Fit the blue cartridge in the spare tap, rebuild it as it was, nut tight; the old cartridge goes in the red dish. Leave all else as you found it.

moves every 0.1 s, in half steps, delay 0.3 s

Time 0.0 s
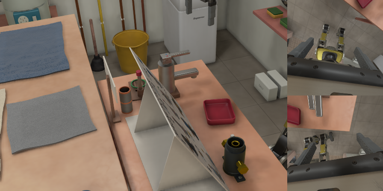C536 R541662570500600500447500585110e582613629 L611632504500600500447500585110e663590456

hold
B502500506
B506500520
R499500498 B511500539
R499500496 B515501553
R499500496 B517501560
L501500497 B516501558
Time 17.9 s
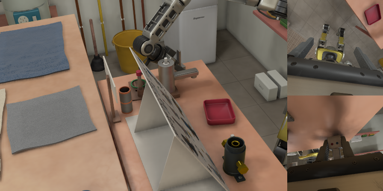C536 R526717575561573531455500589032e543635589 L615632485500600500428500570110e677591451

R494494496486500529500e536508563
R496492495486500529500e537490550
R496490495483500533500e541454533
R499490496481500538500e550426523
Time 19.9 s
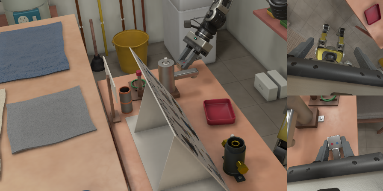C536 R524713574435568467455500589032e596633638 L615631485500600500428500570110e677590451

R499518498
hold
R500502500
R502502499500500500500
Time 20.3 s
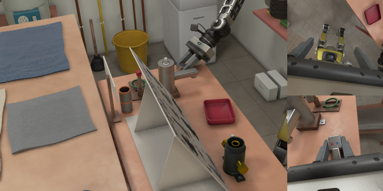C536 R524716574426555462454501589032e604648642 L615632485500600500428500570110e677590451

hold
R500502500
R500502500500500500528
hold
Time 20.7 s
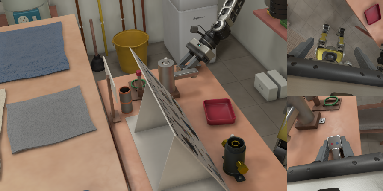C536 R524717573425554462454500589032e603649642 L615632485500600500428500570110e677590451

hold
hold
hold
hold
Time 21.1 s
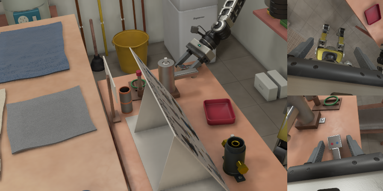C536 R524717573425554462454500589060e604649642 L615632485500600500428500570110e677590451

hold
R501500502e516518502
Re526534500
Re530540501
Re527540498
Re526540496
Re528542495
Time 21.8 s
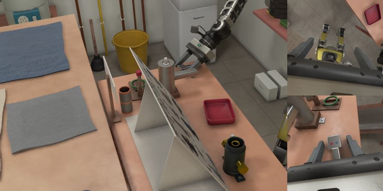C536 R524717574425554462454500589060e607653642 L615632485500600500428500570110e677590451

R498496501500500500520e522532496
R500472500
R500446500502500499500
R500432500506498489500e476412505 Le498500501
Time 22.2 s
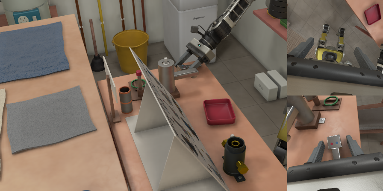C536 R524717574425554462454500589060e613661642 L615632485500600500428500570110e677590451

R499430498511496478500e461380498
R499432492513496473500e451364485
R497434486515496473500e453378474
R494434479515494473500e454400467
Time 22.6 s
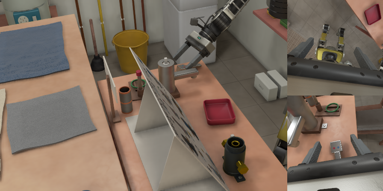C536 R524708574427557462454500589080e612653643 L615632485500600500428500570110e677590451

R490432474517494472500e452428467
R484430465518494469500e438464473
R482434455517492467500e419492474
R479442448517492467500
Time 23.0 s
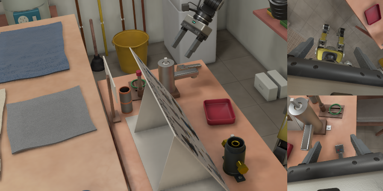C536 R523694571442575468451500587080e602627638 L615632485500600500428500570110e677590451

R475452443518494469500e387506455
R473464444517494474500e391514449
R478482455513496480500
R484492465509498486500
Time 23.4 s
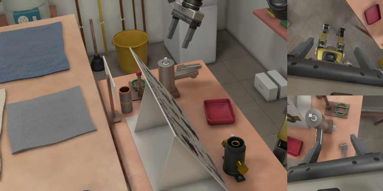C536 R520680563463590477446500584080e585623631 L615632485500600500428500570110e677591451

R484494470508498488500
R484498470510498487500e446518457
R483508468511496485500e458488450
R482516466510496483500e471452438
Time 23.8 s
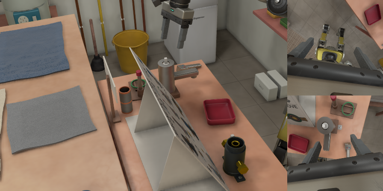C536 R515675553479597486444500583080e566627621 L615632485500600500428500570110e677590451

R481520464511496485500e477436425
R486538469511496485500e477456432
R492566480508496488500e476490449
R496576491505498491500
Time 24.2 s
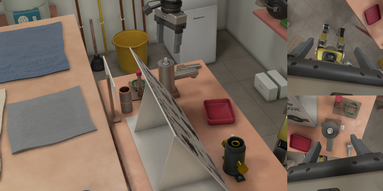C536 R511676547491599493442500581080e557624610 L615632486500600500428500570110e677590451

R499564498
R500540500
hold
hold
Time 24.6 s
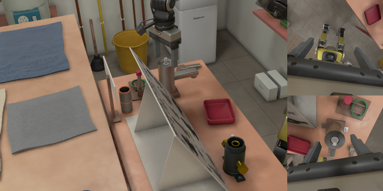C536 R509688542500600500440500580080e552620599 L615632485500600500428500570110e677590451

hold
R500500500500500500460
R500500500500500500460
R500500500500500500460
